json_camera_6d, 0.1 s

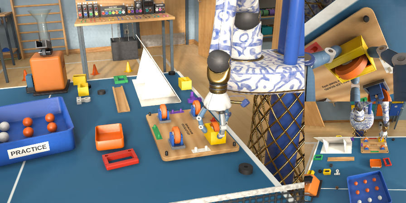R 223 102 1088, 4 92 39, -77 28 -58, 53, tips 0 -35 146, 27 16 145, -33 19 146. Base. Camera 566, -5 -93 -37
{"arm": {"position": [0.223, 0.102, 1.088], "rotation": [0.642, 0.275, -0.716, -0.766, 0.284, -0.577], "gripper": 0.053, "thumb": [0.000, -0.035, 0.146], "index": [0.027, 0.016, 0.145], "middle": [-0.033, 0.019, 0.146]}, "base": [0.000, 0.000, 0.000]}

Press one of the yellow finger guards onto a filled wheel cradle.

{"arm": {"position": [0.223, 0.109, 1.090], "rotation": [0.642, 0.275, -0.716, -0.766, 0.284, -0.577], "gripper": 0.038, "thumb": [0.000, 0.002, 0.127], "index": [-0.012, -0.008, 0.117], "middle": [0.011, -0.008, 0.117]}, "base": [0.000, 0.000, 0.000]}
